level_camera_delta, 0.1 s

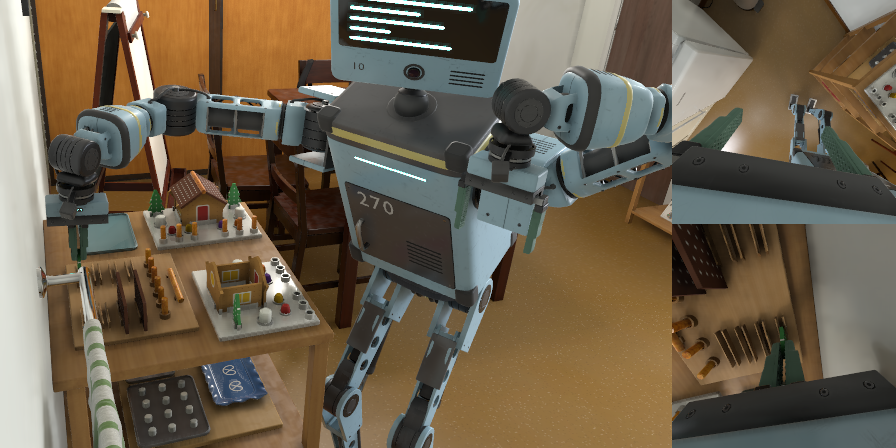R -461 668 1162, -5 100 -2, -92 -5 -39, 6. L 293 451 948, 0 100 0, -80 0 59, 110. Base. Camera 740, 4 43 90, 100 -8 0

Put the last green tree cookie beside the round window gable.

R500500500500500500501 B500500500
